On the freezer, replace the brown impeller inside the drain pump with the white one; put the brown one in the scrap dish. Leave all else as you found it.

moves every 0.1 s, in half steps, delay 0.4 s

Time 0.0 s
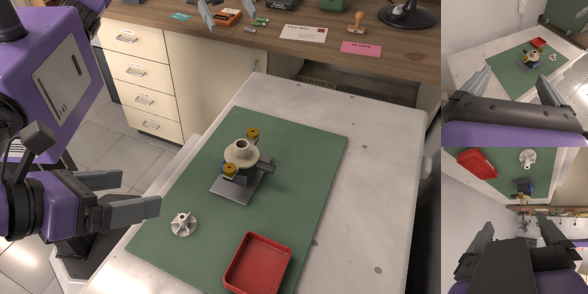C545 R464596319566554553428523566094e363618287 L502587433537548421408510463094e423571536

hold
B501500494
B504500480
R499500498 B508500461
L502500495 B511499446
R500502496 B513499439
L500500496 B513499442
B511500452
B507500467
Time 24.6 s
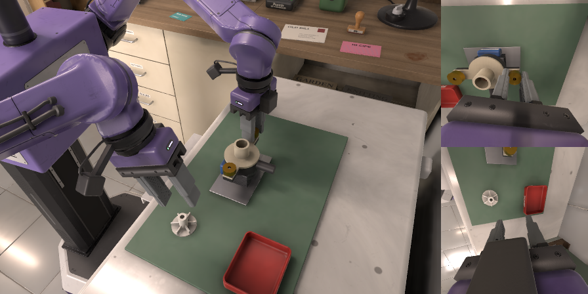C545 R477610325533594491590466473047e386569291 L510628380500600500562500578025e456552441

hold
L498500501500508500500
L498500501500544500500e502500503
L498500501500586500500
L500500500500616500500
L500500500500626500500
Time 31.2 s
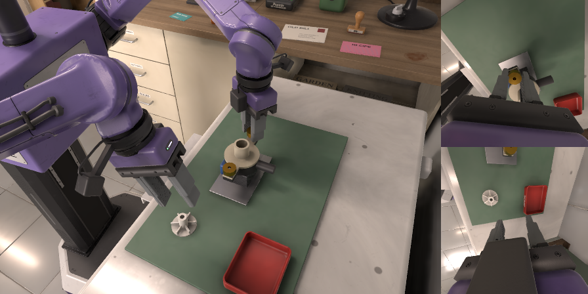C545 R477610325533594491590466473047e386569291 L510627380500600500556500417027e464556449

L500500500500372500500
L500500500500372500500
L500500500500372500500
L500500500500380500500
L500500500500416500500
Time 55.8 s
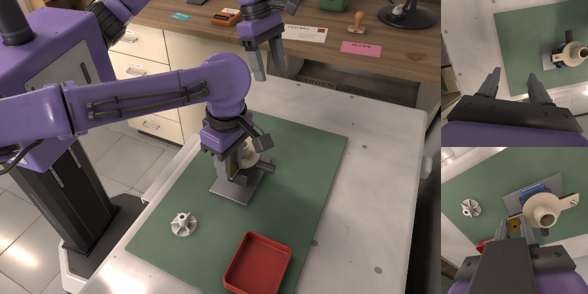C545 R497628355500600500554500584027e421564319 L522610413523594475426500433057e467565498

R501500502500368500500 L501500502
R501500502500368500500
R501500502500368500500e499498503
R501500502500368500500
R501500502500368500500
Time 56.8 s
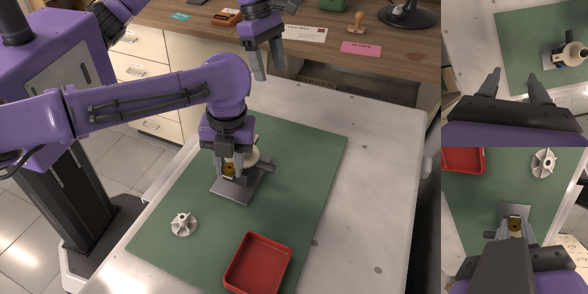C545 R497628355500600500400500507027e422565318 L522610413523594475426500433057e467565499

R501500502500376500500
R500500500500414500500
R500500500500458500500
hold
hold
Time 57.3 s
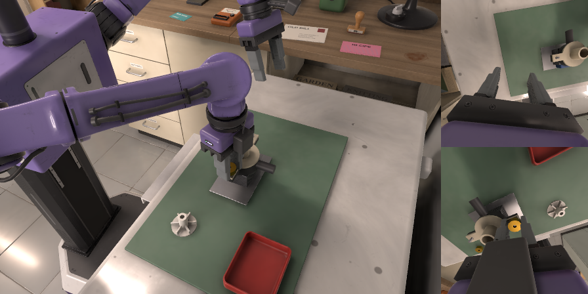C545 R497628355500600500443500418027e422566318 L522610413523594475426500433057e467565499

hold
R500500500500500500510
R500500500500500500509
hold
hold
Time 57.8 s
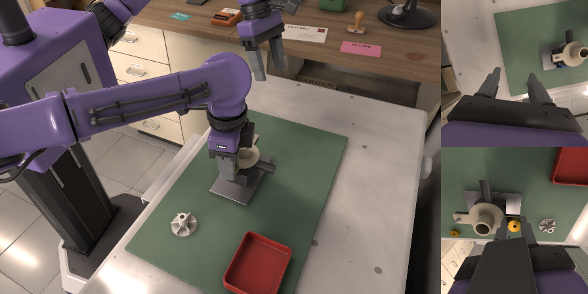C545 R497628355500600500478500403027e422566318 L522610413523594475426500433057e467565499

R500498500500524500500
R500498500500568500500
R500500500500606500500
R500500500500626500500
R500500500500630500500
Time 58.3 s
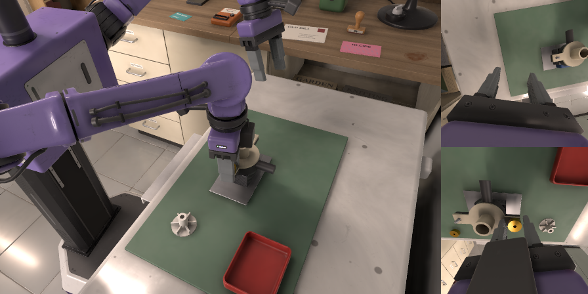C545 R497628355500600500477500403036e422566318 L522610413523594475426500433057e467565499

R500500500500632500500e498492504
R500500500500632500500
R500500500500632500500
R498500501500630500500
R500500500500630500500
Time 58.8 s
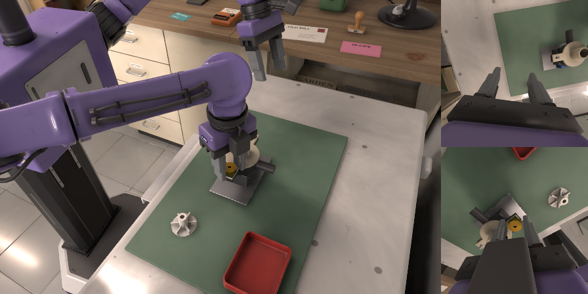C545 R497628355500600500412500453036e422566318 L522610413523594475426500433057e467565499

R500500500500630500500
R500500500500632500500
R500500500500632500500
R500500500500630500500
R499500498500630500500
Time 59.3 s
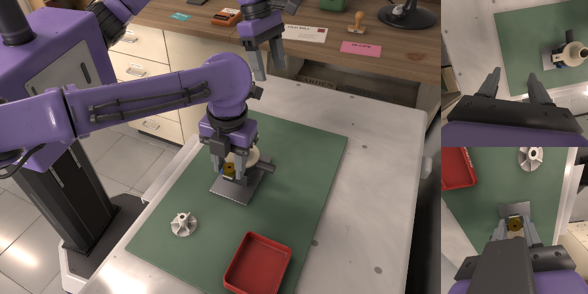C545 R497628355500600500414500551036e422565318 L522610413523594475426500433057e467565499

R499498498500630500500
R498498501500632500500e497490507
R498500501500632500500
R500500500498632501500
R500500500500630500500
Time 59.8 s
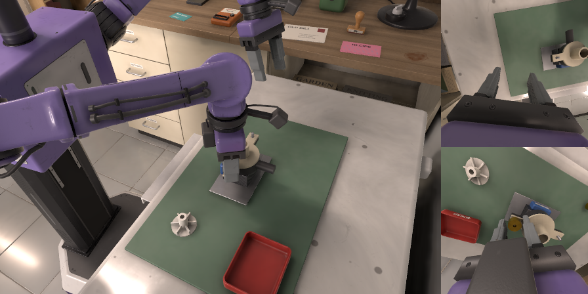C545 R497628355500600500499500600036e422565319 L523610413523594475426500433057e467565499

R500500500500630500500
R500500500500630500500
R500500500500632500500
R500498500500632500500
R498500501500630500500
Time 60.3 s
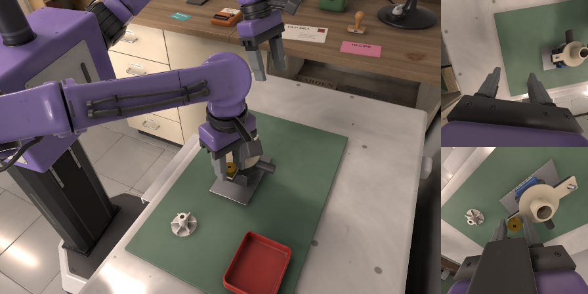C545 R497628355500600500585500552036e421563320 L523610413523594475426500433057e467565499

R500500500501630502500
R500500500501630502500e499490510
R500500500500632500500
R500498500500606500500
R500500500500562500500
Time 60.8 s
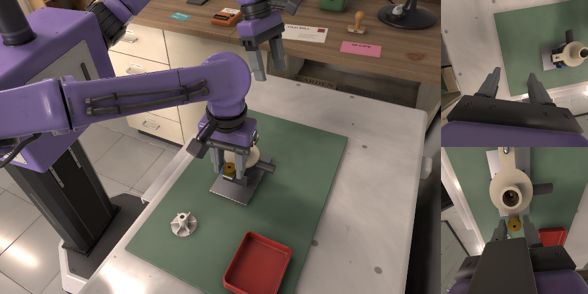C545 R497628355500600500589500454036e421562320 L522610413523594475426500433057e467565499

R500498500500524500500
hold
R499500498500500500464
hold
hold
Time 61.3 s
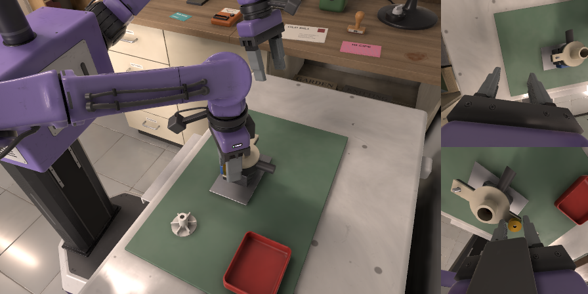C545 R497628355500600500530500405036e421561322 L522610413523594475426500433057e467565499

hold
R500500500500476500500
R500500500500432500500
R500500500500392500500
R500500500500374500500
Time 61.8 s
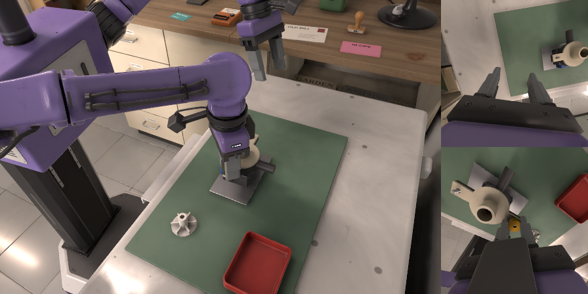C545 R497628355500600500529500404025e421561322 L522610413523594475426500433057e467565499

R500500500500370500500
R499500498500370500500
R499500498500370500500
R501500497500370500500
R502500499500370500500
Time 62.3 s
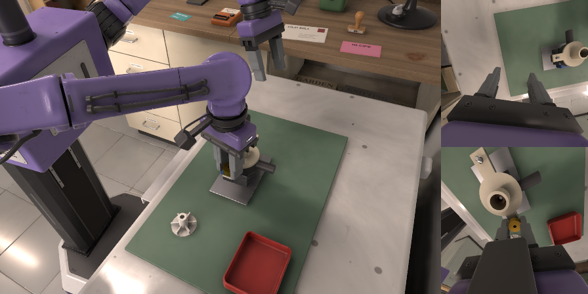C545 R497628355500600500581500442025e421562321 L522610413523594475426500433057e467565499

R502500499500368500500
R502500499500368500500
R502500499500370500500
R502500499500370500500
R502500499500370500500
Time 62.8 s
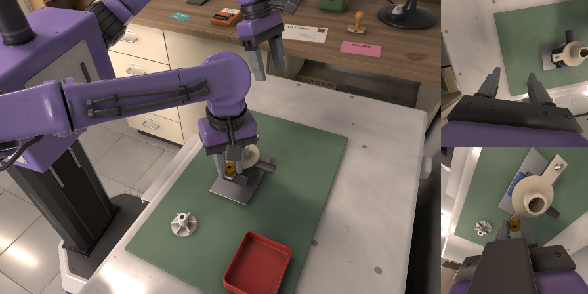C545 R497628355500600500592500539025e421563320 L522610413523594475426500433057e467565499

R502500499500368500500
R502500499500368500500
R502500499500368500500
R503500501500370500500
R503500501500370500500
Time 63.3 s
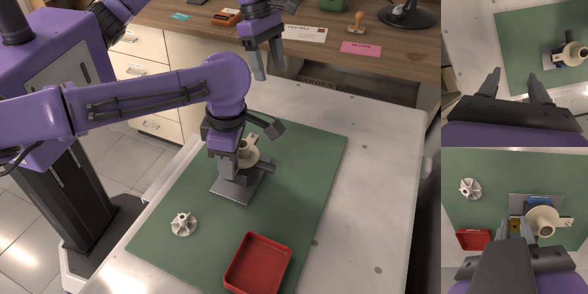C545 R497628355500600500514500599025e421564319 L522610413523594475426500433057e467565499

R503500501500370500500
R501500502500368500500
R501500502500368500500e499496503
R501500502500368500500
R501500502500370500500
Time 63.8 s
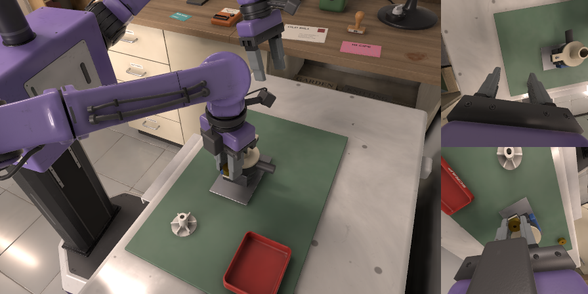C545 R497628354500600500423500564025e422565318 L522610413523594475426500433057e467565499

R501500502500370500500
R501500502500370500500
R501500502500368500500
R500500500500368500500
R500500500500394500500
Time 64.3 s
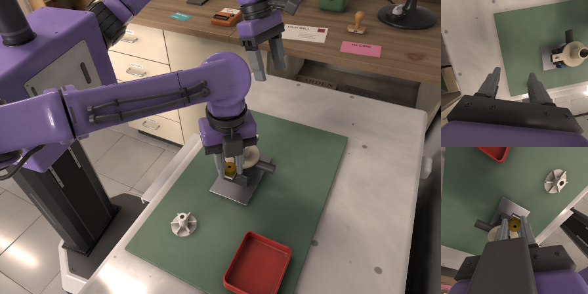C545 R497628354500600500406500467025e422565318 L522610413523594475426500433057e467564499

R500500500500438500500
hold
hold
hold
R500500500500500500511
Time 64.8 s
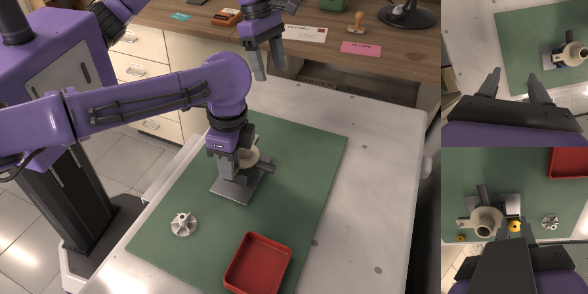C545 R497628355500600500472500404025e422566318 L523610413523594475426500433057e467564499

hold
hold
hold
R498498501500508500500
R498498501500546500500
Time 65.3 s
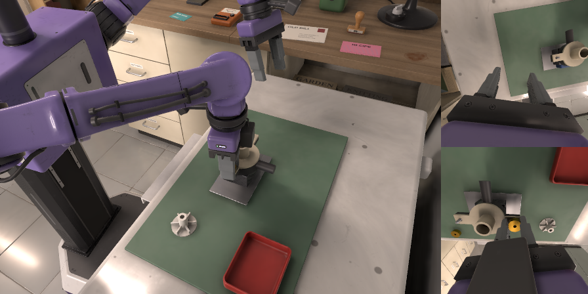C545 R497628355500600500477500403036e422566318 L522610413523594475426500433057e467564499

R500500500500588500500
R500500500500618500500
R500500500500628500500
R500500500500632500500
R500500500500632500500
R500500500500632500500e498492504
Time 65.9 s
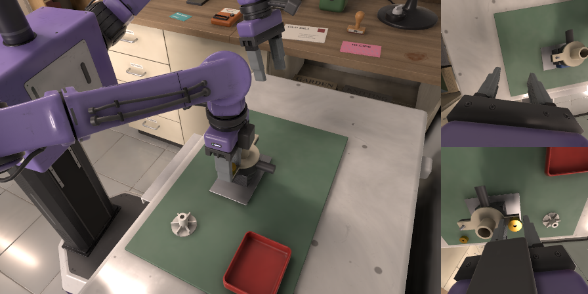C545 R497628355500600500453500411036e422566318 L522610413523594475426500433057e467564499

R500500500500630500500
R500500500500630500500
R498500501500630500500
R499500498500632500500
R499500498500632500500
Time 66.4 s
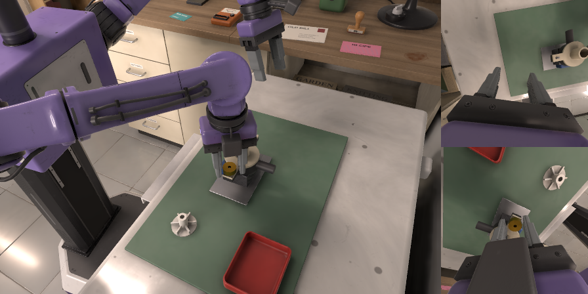C545 R497628355500600500400500493036e422566318 L522610413523594475426500433057e467564499

R499500498500632500500
R500500500500630500500
R500500500500630500500
R500500500500630500500
R500500500500632500500e497492507
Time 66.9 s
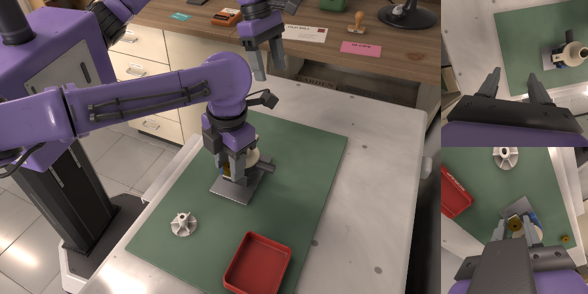C545 R497628355500600500443500582036e422565319 L522610413523594475426500433057e467564499

R500500500500632500500
R500498500500632500500
R498498501500630500500
R498500501500630500500
R500500500500630500500
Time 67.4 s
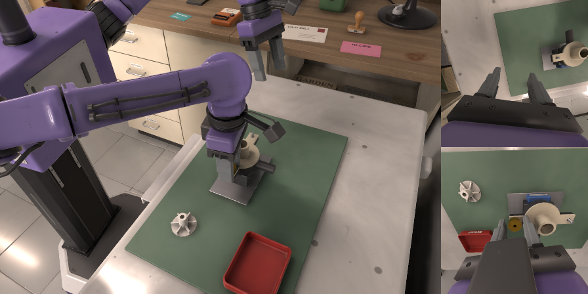C545 R497628354500600500541500591036e421564319 L523610413523594475426500433057e467564499

R500500500500630500500
R500500500500632500500
R498500501501632502500
R500500500501632502500
R500500500500630500500e499488510
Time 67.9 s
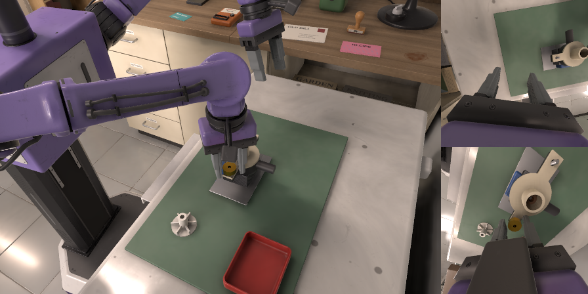C545 R497628354500600500599500512036e421563320 L522610413523594475426500433057e467565499

R500500500500622500500
R500498500500584500500
R499500498500542500500
hold
R500500500500502500464
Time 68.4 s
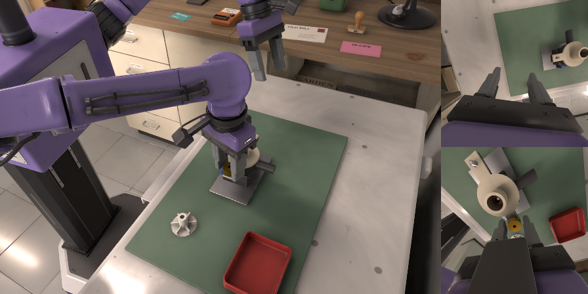C545 R497628354500600500562500421036e421562321 L522610413523594475426500433057e467564499

hold
hold
hold
R500498500500492500500
R500498500500454500500
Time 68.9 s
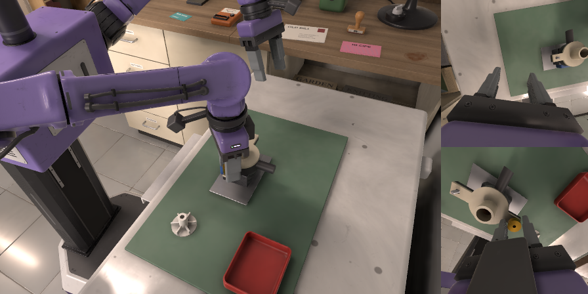C545 R497628354500600500528500404027e421560322 L522610413523594475426500433057e467564499

R500498500500410500500
R500498500500380500500
R500498500500372500500
R500498500500370500500
R500498500500368500500
R500498500500368500500
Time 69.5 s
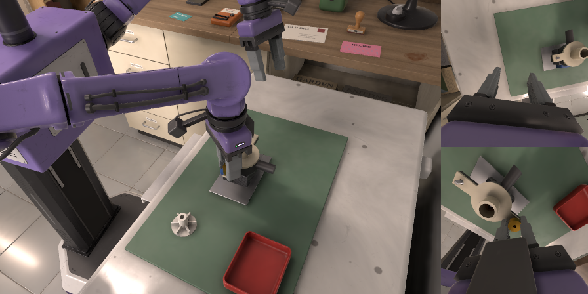C545 R497628354500600500551500414027e421561321 L523610413523594475426500433057e467564499

R500498500500368500500
R500498500500370500500
R500498500500370500500
R500498500500370500500
R500498500500368500500
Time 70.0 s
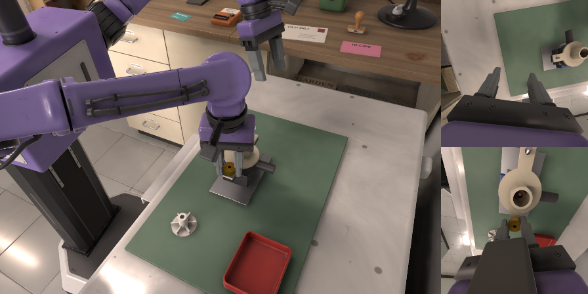C545 R497628354500600500600500498027e421563320 L523610413523594475426500433057e467564499

R500498500500368500500
R500498500500368500500
R500498500500368500500
R500498500500368500500
R500498500500370500500
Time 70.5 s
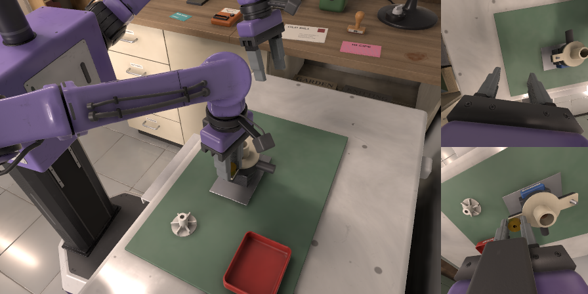C545 R497628354500600500553500585027e421564319 L522610413523594475426500433057e467564499

R500498500500370500500
R500498500500370500500
R500498500500368500500
R500498500500368500500
R500498500502368499500
